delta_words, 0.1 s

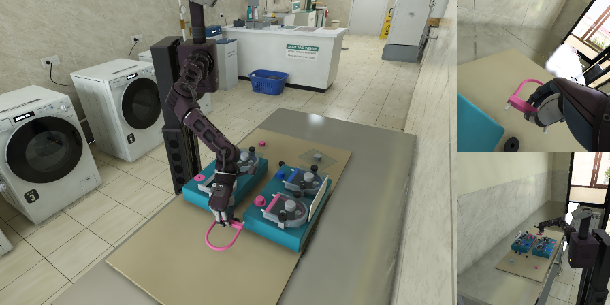R -27 616 570, 18 98 -10, -49 0 -87, 9, tips 12 29 104, 20 51 106, 5 51 105, -8 34 50, -18 34 45. Base. Camera 691, -2 55 84, 100 5 0

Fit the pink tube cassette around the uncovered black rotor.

R left 16 up 43 away 38 ccw 20 close 9t502516494i499492498m500493497r500500499l500501499 B500500500
